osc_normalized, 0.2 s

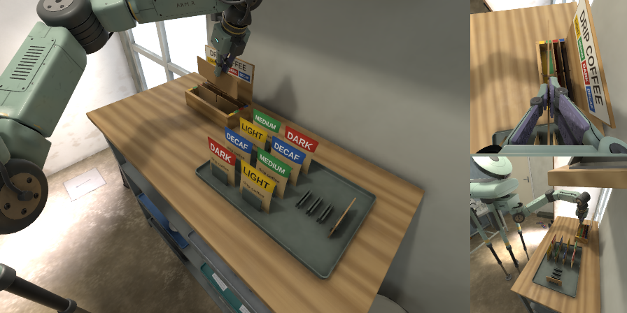R 805 2 195, 13 41 -90, 95 -31 0, 2. Base. Camera 268 -412 502, 59 39 -71, 56 -83 2

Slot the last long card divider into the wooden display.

[0.058, 0.122, -0.127, -0.001, 0.004, 0.117, 1.00, 0.000, 0.000, 0.000]
